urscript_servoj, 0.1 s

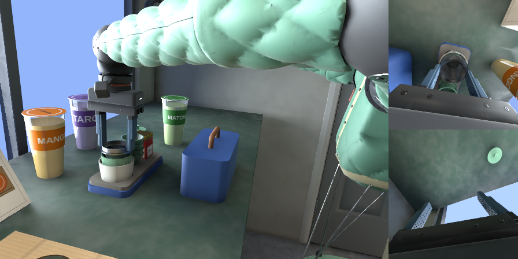R joints 100 21 -83 69 94 -102 49, 939 -61 254, 0 0 -100, 0 100 0, 110. L joints -45 106 44 110 99 -83 -51, 669 535 106, 0 1 -100, 99 14 1, 60. Torso joints 478. Camera 285 1015 327, 36 -89 -29, -92 -40 6
servoj([1.7379, 0.3725, -1.4509, 1.2034, 1.6486, -1.7889, 0.8484]) # right
rq_move(0) # right
servoj([-0.7869, 1.8520, 0.7611, 1.9251, 1.7254, -1.4531, -0.8832]) # left
rq_move(115) # left
set_torso([0.478])

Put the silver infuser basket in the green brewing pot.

servoj([-0.7959, 1.8511, 0.7526, 1.9286, 1.7166, -1.4360, -0.8809]) # left
rq_move(138) # left
